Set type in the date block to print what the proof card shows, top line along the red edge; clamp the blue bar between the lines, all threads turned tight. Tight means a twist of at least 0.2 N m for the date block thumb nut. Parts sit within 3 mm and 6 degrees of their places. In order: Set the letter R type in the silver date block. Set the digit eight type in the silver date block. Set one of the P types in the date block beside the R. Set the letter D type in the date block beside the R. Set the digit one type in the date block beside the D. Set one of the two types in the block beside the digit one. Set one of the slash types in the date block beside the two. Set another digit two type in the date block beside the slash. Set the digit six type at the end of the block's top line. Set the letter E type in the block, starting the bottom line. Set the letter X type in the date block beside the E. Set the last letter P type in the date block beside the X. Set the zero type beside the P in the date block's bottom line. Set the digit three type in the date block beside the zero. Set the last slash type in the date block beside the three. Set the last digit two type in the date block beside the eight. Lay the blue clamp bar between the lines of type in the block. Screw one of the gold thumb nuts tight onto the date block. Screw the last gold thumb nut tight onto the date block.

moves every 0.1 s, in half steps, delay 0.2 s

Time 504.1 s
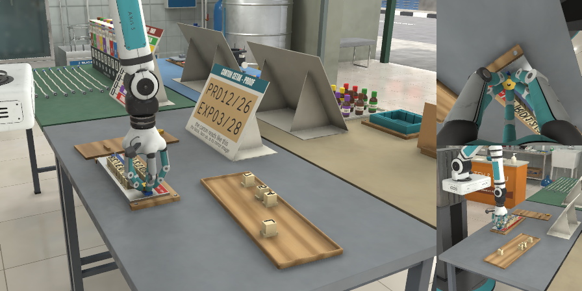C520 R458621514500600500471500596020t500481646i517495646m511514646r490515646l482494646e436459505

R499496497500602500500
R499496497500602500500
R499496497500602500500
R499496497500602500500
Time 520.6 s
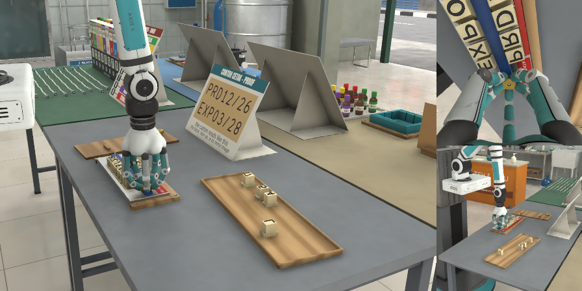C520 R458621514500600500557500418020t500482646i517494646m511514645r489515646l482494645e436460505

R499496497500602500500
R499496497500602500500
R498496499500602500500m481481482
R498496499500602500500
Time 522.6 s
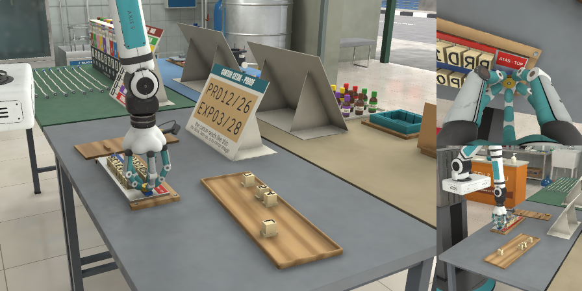C520 R458620514500600500511500401033t500475646i523493646m514520646r485519646l477493646e435459504

R499498497500396500500
R499498497500396500500
R498500499500396500500l499500500
R498500499500396500500
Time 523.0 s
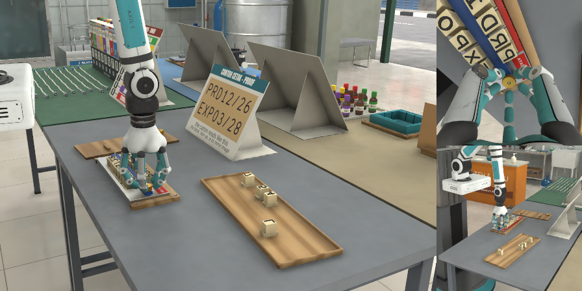C520 R458620514500600500578500438036t500474646i524492646m515521646r484521647l475492647e435459504

R499498497500396500500
R499498497500396500500
R497498498500396500500
R497498498500396500500
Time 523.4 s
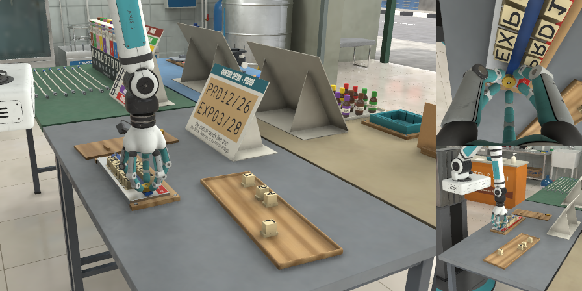C520 R458620514500600500600500502036t500474646i525492646m515521646r484521647l475492646e435459504

R499498497500396500500
R499498497500396500500
R499498497500396500500
R498498499500396500500
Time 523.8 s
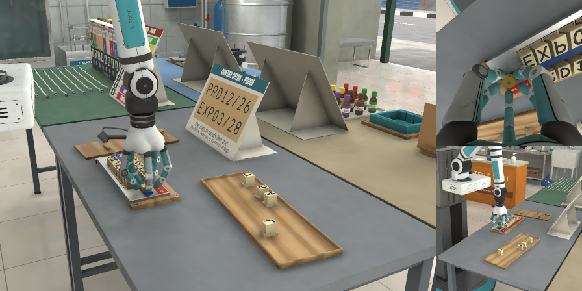C520 R458620514500600500569500572036t500474646i525492646m515521646r484521647l475492646e435459504

R498500499500396500500
R499500497500396500500
R499498497500396500500
R499498497500396500500
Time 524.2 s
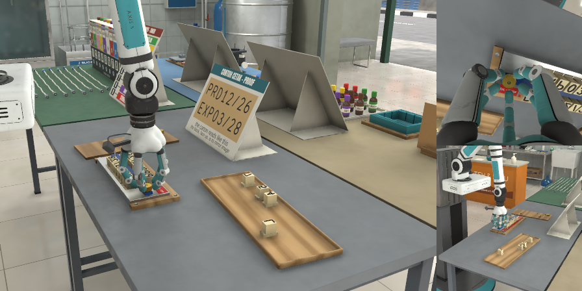C520 R458620514500600500488500599036t500474646i525492646m515521646r484521647l475492647e435459504

R498498499500396500500
R498498499500396500500
R499498497500396500500
R499498497500396500500
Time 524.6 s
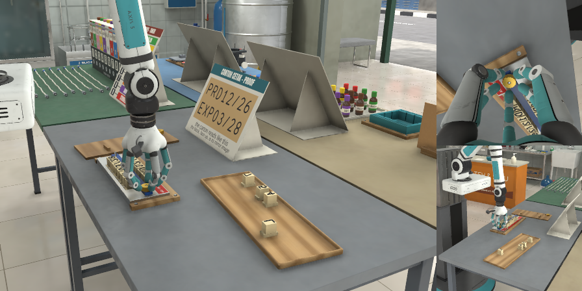C520 R458620514500600500427500569036t500474646i525492646m515521646r484521647l475492646e435459504

R498500499500396500500
R498500499501396498500
R499498497501422498500
R499498497500466500500
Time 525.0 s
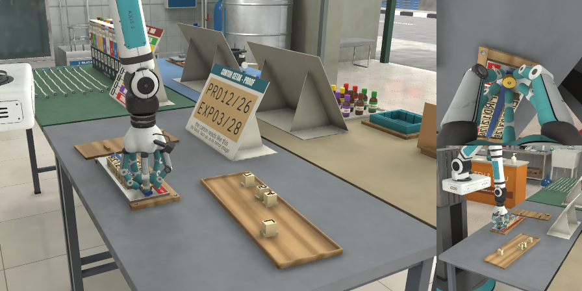C520 R458620515500600500400500497036t500474646i525492646m515521646r484521647l475492646e435459504

hold
R498498499500500500500
hold
hold
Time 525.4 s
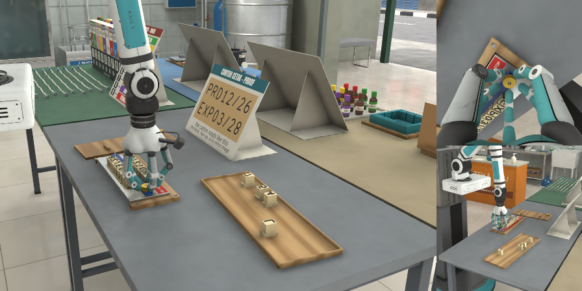C520 R458620514500600500402500482036t500474646i525492646m515521646r484521647l475492646e435459504

R499502497t500503500i497501500m498497500r503497500l503501500
R499504497500504500500t500504500i496501500m498496500r503496500l505501500
R499504497500508500500t500504500m497496500r503496500
R498502499500514500500t500504500i496501500m497496500r503496500l505501500
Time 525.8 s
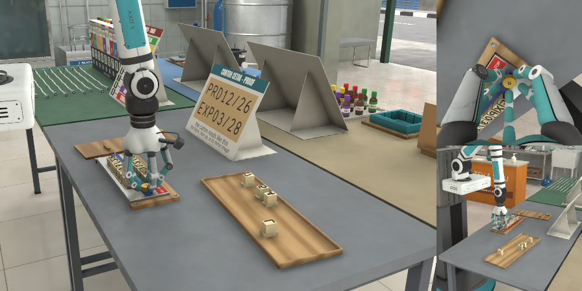C520 R458621514500600500401500483032t500476646i523493646m514520647r486519647l476492647e436459505

R498500499500540500500t500504500i496501500m497496500r503496500l505502500
R499498497501576498500t500504500i496502500m497496500l505502500
R499498497501598498500t500504498i494502497m495494496r505494496l507502496
R499498497500602500500t500514492i480507487m487482486r513481486l521506486
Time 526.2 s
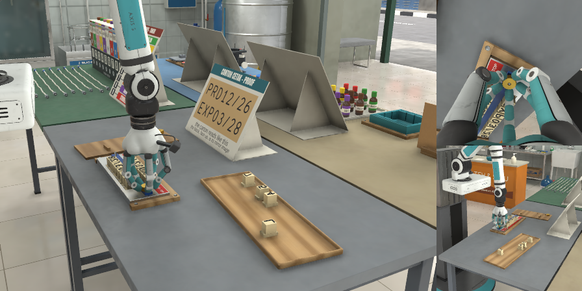C520 R458621514500600500401500515024t500480647i519493647m512516647r489516647l481494647e436459505

R499498497502604501500t500521486i471510478m481475477r518473476l530508477
R499498497500604500500t500519488i474510481m483477481r516476480l528508481
R499496497500604500500t500519488i474511481m483477480r516475479l528508480
R499496497500604500500t500520487i472512479m482475478r517474477l530508478
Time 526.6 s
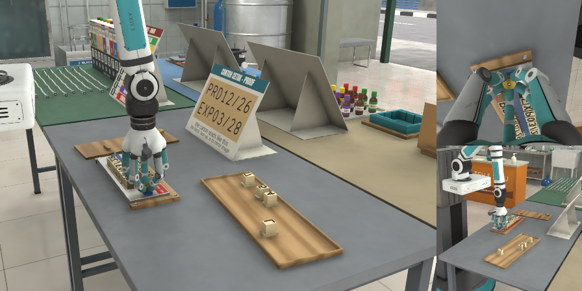C520 R458621514500600500440500580020t500482645i517493645m510515646r490515646l482495646e436460505

R499496497500604500500t500521486i472512478m482474477r518473476l531508477
R498496499500604500500
R498496499500604500500i471512478
R499496497500604500500
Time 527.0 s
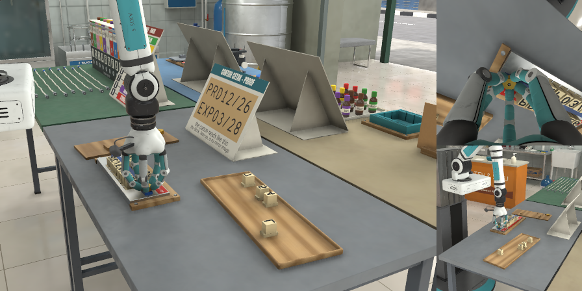C520 R458621514500600500515500599020t500482645i517493645m510515645r490515646l482495645e436460505

R499496497500604500500
R498496499500604500500i471513477m481474476l532507476
R498496499500604500500
R498496499500604500500
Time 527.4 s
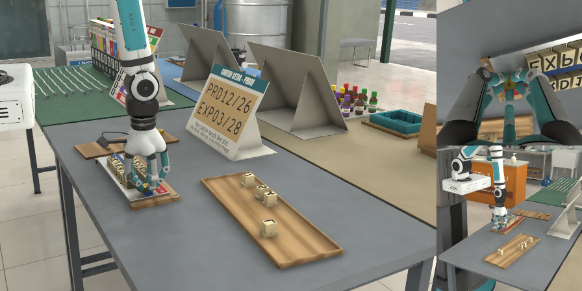C520 R458621514500600500580500560020t500482645i517493645m510515645r490515646l482495645e436460505

R498496499500604500500r518472475
R499496497501604498500
R499496497501604498500i471513477l531510476
R498496499500574500500
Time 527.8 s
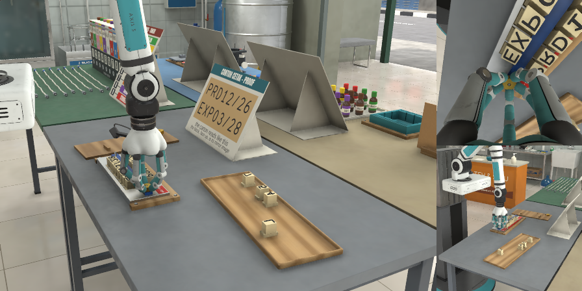C520 R458621514500600500599500485020t500482645i517493645m510515645r490514646l483493645e436460505

R498496499500530500500
hold
hold
hold
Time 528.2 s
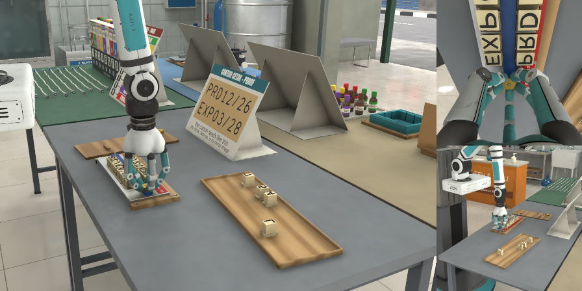C520 R458621514500600500589500454020t500482645i517493645m510515645r490515646l483494645e436460505

R498496499500546500500
R498496499500584500500
R498496499500564500500t500521486i471514477m481473476r517471475l531510476
R499496497500526500500
Ri471516476r515469475
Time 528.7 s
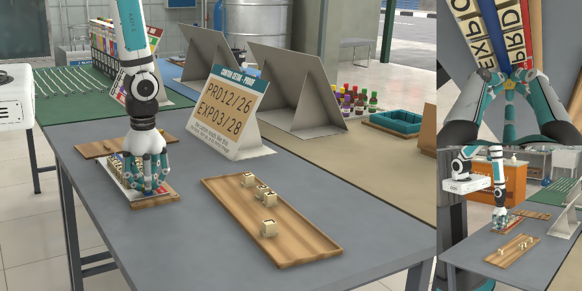C520 R458622514500600500566500425020t500482645i517493645m511514645r491515646l483495645e436460505

hold
Ri472517476m479475476l532507476
hold
R498494499
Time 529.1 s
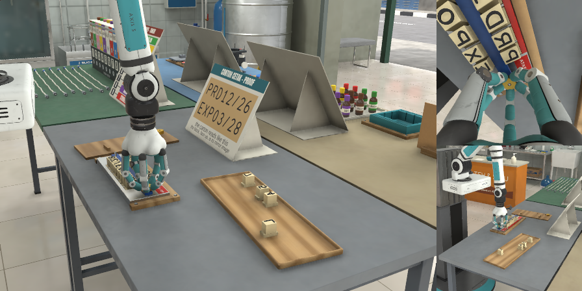C520 R458622514500600499563500422020t500482645i517492645m512514645r491515646l483495645e436460505

Rt500522486i472518476m479475476r514469475
R499494497
hold
hold
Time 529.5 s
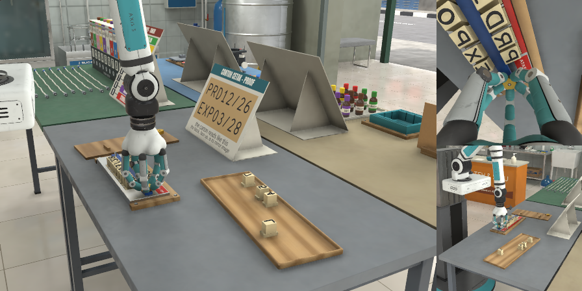C520 R458621514500600499563500422020t500482645i517493645m511514645r491515646l483494645e436460505

R499494497503526499500
R499494497501548498500
R499494497500536500500
Rt500521486i472519476m479475476r514469475l531507476
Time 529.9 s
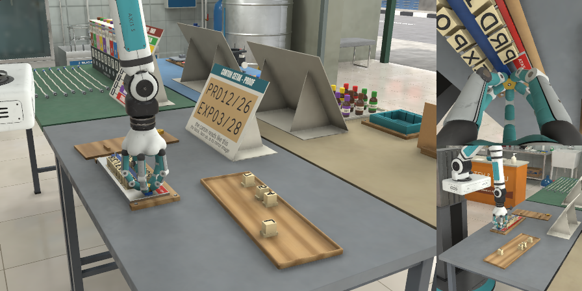C520 R458621514500600500548500412020t500482645i517493645m511514645r491515646l483494645e436460505

hold
hold
R498494499500528500500
R498494499500548500500m478475476r513468474l532507476
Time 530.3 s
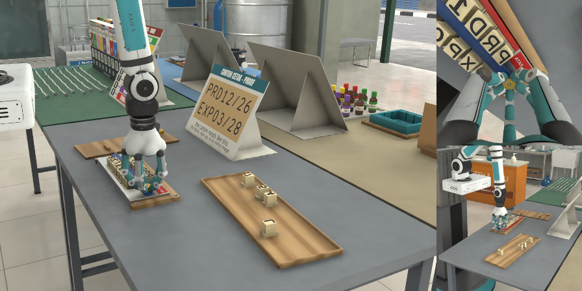C520 R458621514500600500544500410020t500482645i517493645m511514645r491515646l483495645e436460505

R499494497500536500500
hold
Ri472520475r512467474l532506476
hold
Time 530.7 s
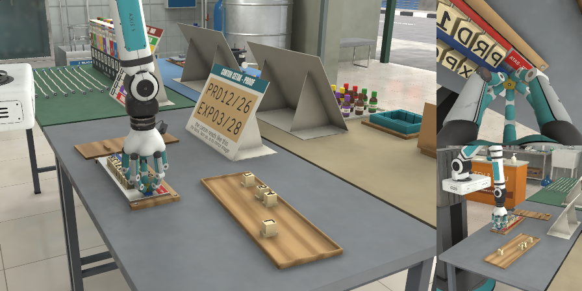C520 R458621514500600500523500403020t500482645i517493645m512514645r491515646l483495645e436460505

Rt500517490i476513482m482481483r513475481l525504483
Rt500506497i491502495m493493495r503490495l509502495
R500492500t500501500i500496501m500501500r500501500l500501500
Rt500500499m500501500r499501500l499500500
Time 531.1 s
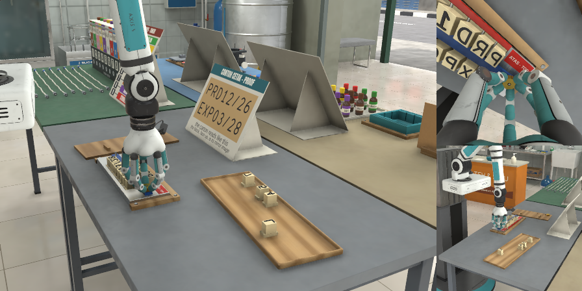C520 R458621514500600500523500403021t500481646i519499645m513513646r491516646l482495646e436460505

Rt500500499i500497500m500501500
Rt500500499i500497499r499500499l500499499
Rt500498499i501496499m501502499r499500499l499499499
Rt500498500i501496500
